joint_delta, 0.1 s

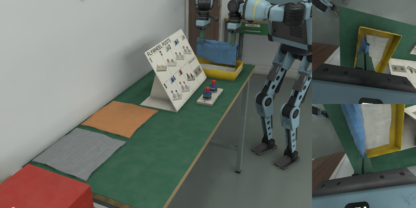R joints 105 35 -87 84 84 -88 -69, 568 -200 155, 4 1 -100, 88 48 4, 2. L joints 102 5 -85 84 -102 94 16, 482 -38 153, 5 3 -100, 88 47 6, 2. Torso joints 455. Base. Camera 1809 1257 721, -47 -76 -46, -84 54 -4

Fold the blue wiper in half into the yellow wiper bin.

R500500500500500500500501 L500500500500500500500501 B500500500
